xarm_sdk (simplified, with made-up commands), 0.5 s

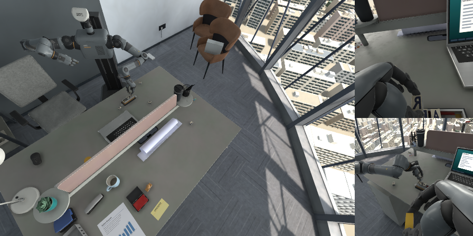R 373 -121 380, -57 24 -79, 56 82 -15, 11, tips 17 27 123, 25 65 125, 6 45 64, -14 43 57. L 536 291 107, 31 -30 -90, -53 -84 9, 11, tips 16 -28 123, 25 -66 124, 6 -45 64, -13 -42 57. Base. Camera 1590 454 1358, -48 18 -86, 19 98 10
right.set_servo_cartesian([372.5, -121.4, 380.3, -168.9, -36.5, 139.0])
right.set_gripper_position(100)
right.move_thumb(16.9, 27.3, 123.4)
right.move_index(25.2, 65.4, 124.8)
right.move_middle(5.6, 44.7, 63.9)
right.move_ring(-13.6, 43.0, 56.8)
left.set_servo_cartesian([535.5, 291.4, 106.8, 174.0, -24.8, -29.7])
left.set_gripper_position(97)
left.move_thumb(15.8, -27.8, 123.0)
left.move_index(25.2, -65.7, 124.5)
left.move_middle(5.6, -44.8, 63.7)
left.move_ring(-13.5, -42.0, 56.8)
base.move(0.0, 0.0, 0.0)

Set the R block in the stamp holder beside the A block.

right.set_servo_cartesian([372.3, -121.3, 380.6, -168.9, -36.5, 139.0])
right.set_gripper_position(0)
right.move_thumb(20.1, 43.3, 118.9)
right.move_index(24.2, 49.5, 119.8)
right.move_ring(-13.5, 43.0, 56.8)
left.set_servo_cartesian([550.5, 268.5, 96.4, 174.1, -25.2, -35.1])
left.set_gripper_position(0)
left.move_thumb(19.1, -42.6, 119.0)
left.move_index(24.3, -51.0, 119.5)
left.move_middle(5.6, -44.9, 63.7)
left.move_ring(-13.2, -41.3, 57.1)
base.move(0.2, 0.0, 0.0)
